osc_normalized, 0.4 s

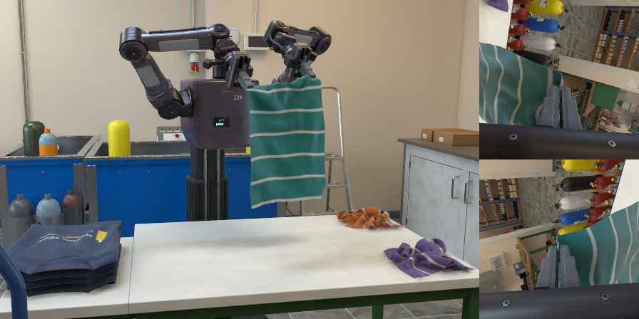R 557 -118 1324, 85 0 -53, -53 0 -85, 3. L 557 102 1356, 85 0 -53, 53 0 85, 2. Base. Camera 1951 -781 1349, -90 41 -16, 41 91 0

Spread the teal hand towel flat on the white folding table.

[-0.002, -0.012, -0.001, 0.000, 0.000, 0.000, 1.00, -0.002, -0.013, 0.001, 0.000, 0.000, 0.000, 0.99, -0.474, -0.472, -0.278]
